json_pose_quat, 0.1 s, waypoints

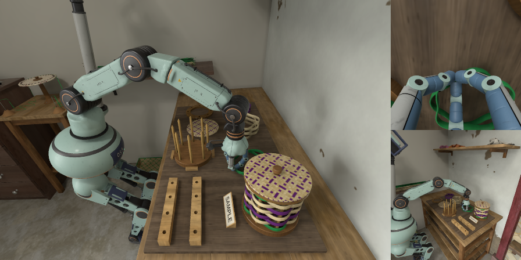R 594 -210 44, 0 1 -100, 41 91 1, 1, tips 0 -8 145, 7 3 145, -8 5 146. Base. Camera 509 -745 591, -8 82 -56, 100 3 -9
{"arm": {"position": [0.594, -0.210, 0.044], "rotation": [0.001, 0.211, 0.977, 0.004], "gripper": 0.001, "thumb": [0.000, -0.008, 0.145], "index": [0.007, 0.003, 0.145], "middle": [-0.008, 0.005, 0.146]}, "base": [0.000, 0.000, 0.000]}

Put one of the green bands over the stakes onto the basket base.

{"arm": {"position": [0.591, -0.210, 0.070], "gripper": 0.000, "thumb": [0.000, 0.001, 0.140], "index": [-0.004, 0.000, 0.139], "middle": [0.006, -0.006, 0.137]}, "base": [0.000, 0.000, 0.001]}
